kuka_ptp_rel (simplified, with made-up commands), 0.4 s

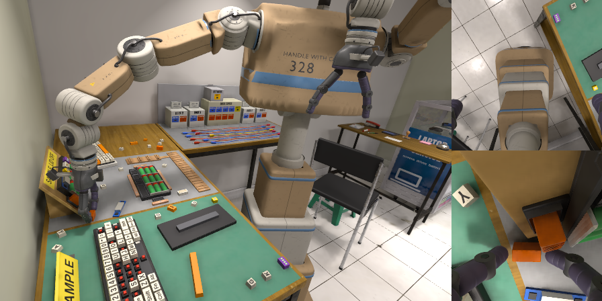R joints 38 66 -74 41 -53 10 -121, 240 -657 24, 0 0 -100, -99 -11 0, 37, tips 0 -27 146, 0 27 146. L joints 120 -13 -91 90 -81 29 -75, 283 -26 380, 0 0 -100, 0 -100 0, 126, tips 0 75 146, 0 -74 147. Torso joints 638. Base. Camera 827 -379 482, -91 14 -38, 10 99 11

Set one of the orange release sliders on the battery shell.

R: PTP_REL {A1 -0.05, A2 -0.05, A3 -0.03, A4 -0.13, A5 0.07, A6 0.08, A7 -0.04}
R: GRIP(23.1)
R: SET_thumb({thumb_x 0.0, thumb_y 7.1, thumb_z 0.0})
R: SET_index({index_x 0.0, index_y -8.0, index_z 0.0})
